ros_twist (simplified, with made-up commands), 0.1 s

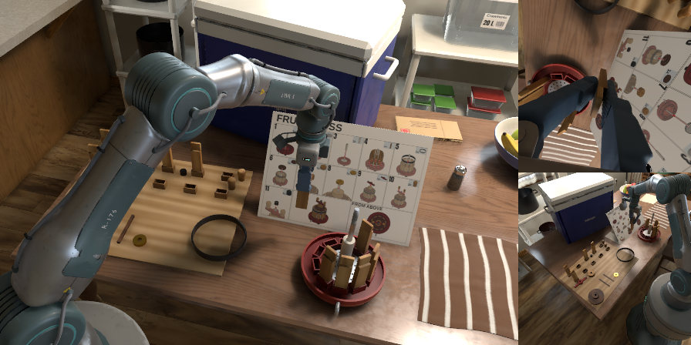R 506 -439 954, 0 1 -100, 99 -14 0, 13. Base. Camera -299 -365 1706, 74 4 -67, 7 -100 2

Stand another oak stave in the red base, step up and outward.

twist: {linear: {x: -0.117, y: -0.218, z: -0.077}, angular: {x: 0.02, y: 0.00, z: -0.11}}
gripper: {position: 0.000}
cmd_vel: {linear: {x: 0.000, y: 0.000}, angular: {z: 0.00}}
